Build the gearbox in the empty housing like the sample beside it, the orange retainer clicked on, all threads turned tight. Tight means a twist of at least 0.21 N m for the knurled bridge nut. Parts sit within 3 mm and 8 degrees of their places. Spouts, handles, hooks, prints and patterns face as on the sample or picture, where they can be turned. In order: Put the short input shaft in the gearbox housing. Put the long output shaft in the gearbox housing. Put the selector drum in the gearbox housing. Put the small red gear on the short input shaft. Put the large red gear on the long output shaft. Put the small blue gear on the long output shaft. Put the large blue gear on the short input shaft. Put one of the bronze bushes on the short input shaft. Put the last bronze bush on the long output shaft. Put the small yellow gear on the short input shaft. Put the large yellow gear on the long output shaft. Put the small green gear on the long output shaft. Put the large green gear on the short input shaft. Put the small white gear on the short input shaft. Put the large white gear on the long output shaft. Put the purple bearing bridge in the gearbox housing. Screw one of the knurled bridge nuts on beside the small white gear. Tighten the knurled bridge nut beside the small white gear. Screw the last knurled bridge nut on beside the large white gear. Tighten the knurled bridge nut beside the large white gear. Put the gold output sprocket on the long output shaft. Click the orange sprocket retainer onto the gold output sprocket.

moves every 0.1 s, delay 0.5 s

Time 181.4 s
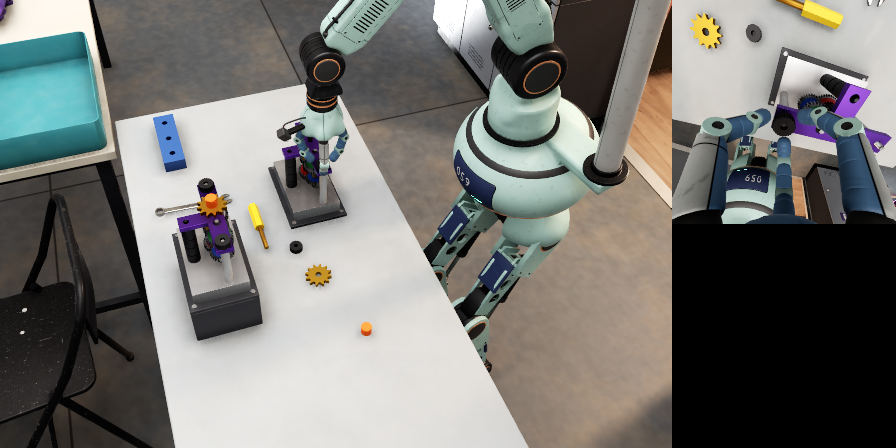C548 R493749515500600500461500592036t500474647i522513647m477513647e555626530

R500500500501445500500
R500500500501444500500
R500500500500445500500
R500500500500446500500
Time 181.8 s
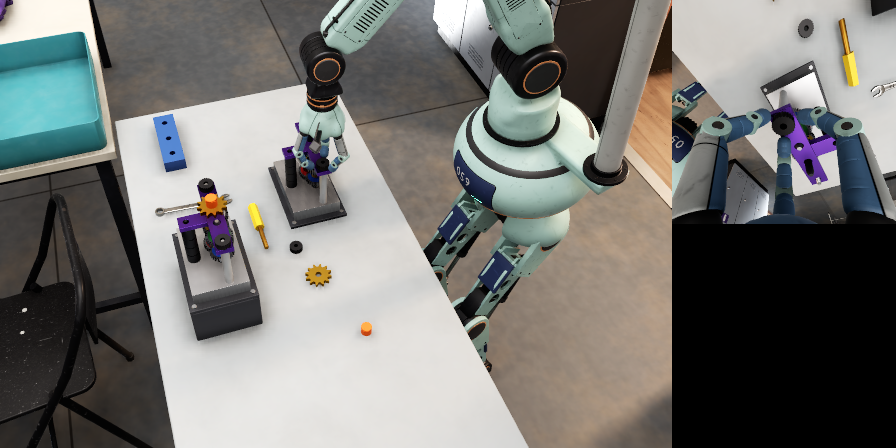C548 R493749515500600500406500535036t500474647i522513647m478513647e555626531

R500500500500446500500
R500500500500446500500
R500500500501445500500
R500500500501444500500
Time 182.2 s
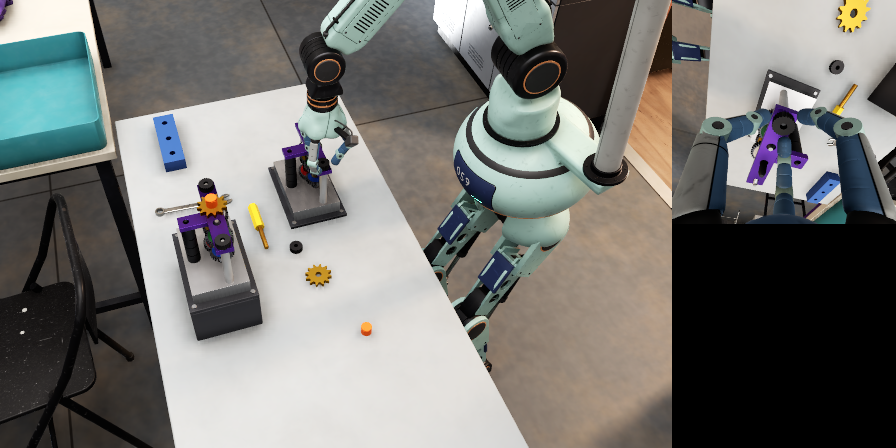C548 R493749515500600500407500464036t500474647i522513647m478513647e555626530

R500500500500445500500
R500500500500446500500
R500500500501445500500
R500500500501446500500
